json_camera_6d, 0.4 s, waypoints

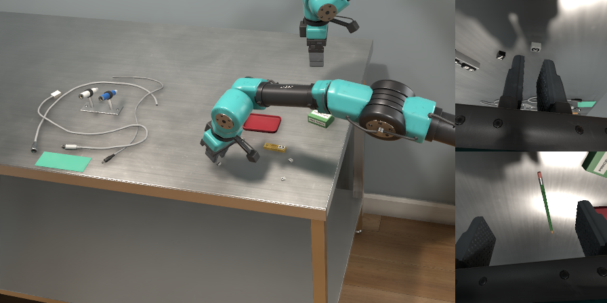R 254 -280 2135, 10 76 65, -16 65 -74, 94. L -32 3 2021, -22 54 81, -72 47 -51, 18. Camera 2192, -10 -76 -65
{"right": {"position": [0.254, -0.280, 2.135], "rotation": [0.982, 0.032, -0.184, -0.160, 0.653, -0.740], "gripper": 0.094}, "left": {"position": [-0.032, 0.003, 2.021], "rotation": [0.653, 0.700, -0.287, -0.723, 0.466, -0.509], "gripper": 0.018}}

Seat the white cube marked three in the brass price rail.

{"right": {"position": [0.254, -0.280, 2.135], "rotation": [0.982, 0.032, -0.184, -0.160, 0.653, -0.740], "gripper": 0.094}, "left": {"position": [-0.032, 0.012, 2.029], "rotation": [0.641, 0.709, -0.295, -0.735, 0.456, -0.501], "gripper": 0.018}}
